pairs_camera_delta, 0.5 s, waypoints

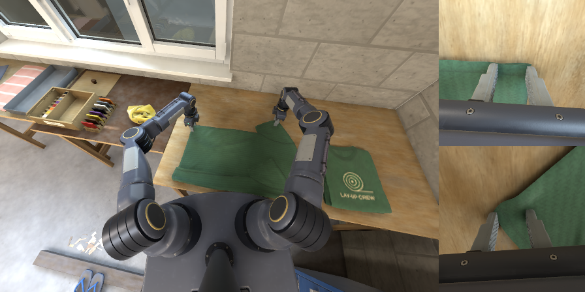R 356 -155 1006, 0 49 87, -19 86 -48, 36. L -161 -119 987, 0 48 88, 18 -86 47, 36. Base. Head -2 61. Camera 1583, 0 -48 -88

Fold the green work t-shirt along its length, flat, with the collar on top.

R: position x=+0 y=+2 z=+3 grip=-3 | L: position x=+0 y=+2 z=+3 rotation rx=+0.0 ry=+0.1 rz=-0.1 grip=-3 | base forward=+0 left=+0 turn_left=+0.0 | head pan=-0.1 tilt=+0.0
